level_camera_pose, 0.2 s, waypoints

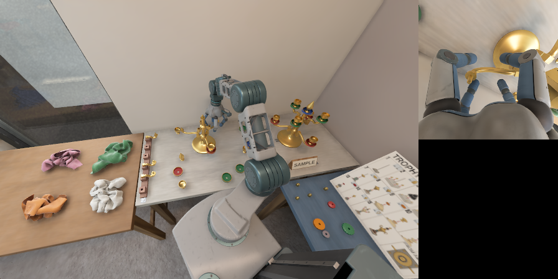R 30 664 666, -4 100 -4, -100 -4 -8, 70, tips 0 -44 157, 45 0 157, 0 44 157, -44 0 157. Base. Head -33 51. Camera 1550, 0 77 63, 100 0 0
R508666416496600496400496492070t500500500i500500500m500500500r500500500 B500500500 E500500

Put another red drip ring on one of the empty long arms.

R509658416496600496400495494070r499500500
